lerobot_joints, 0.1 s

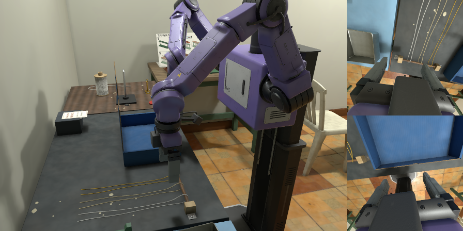R joints 151 26 44 131 -31 -64 86, 346 -97 169, 0 0 -100, 0 -100 0, 94. L joints 156 3 -6 109 15 -55 8, 479 294 167, 0 0 -100, 0 -100 0, 94. Torso joints 714. Base. Camera 639 922 626, -24 -87 -42, -96 27 0
{"right_j1.pos": 150.7, "right_j2.pos": 25.8, "right_j3.pos": 44.4, "right_j4.pos": 130.7, "right_j5.pos": -31.2, "right_j6.pos": -64.2, "right_j7.pos": 85.9, "right_grip.pos": 100, "left_j1.pos": 156.0, "left_j2.pos": 2.6, "left_j3.pos": -6.1, "left_j4.pos": 108.6, "left_j5.pos": 14.8, "left_j6.pos": -55.1, "left_j7.pos": 7.9, "left_grip.pos": 100, "t1.pos": 713.6, "forward.pos": 0.0, "left.pos": 0.0, "turn_left.pos": 0.0}

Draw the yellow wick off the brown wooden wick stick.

{"right_j1.pos": 150.8, "right_j2.pos": 25.6, "right_j3.pos": 44.6, "right_j4.pos": 130.6, "right_j5.pos": -31.0, "right_j6.pos": -64.3, "right_j7.pos": 86.1, "right_grip.pos": 100, "left_j1.pos": 156.0, "left_j2.pos": 2.7, "left_j3.pos": -6.3, "left_j4.pos": 108.8, "left_j5.pos": 14.7, "left_j6.pos": -54.9, "left_j7.pos": 7.7, "left_grip.pos": 100, "t1.pos": 713.6, "forward.pos": 3.9, "left.pos": -0.1, "turn_left.pos": -2.9}
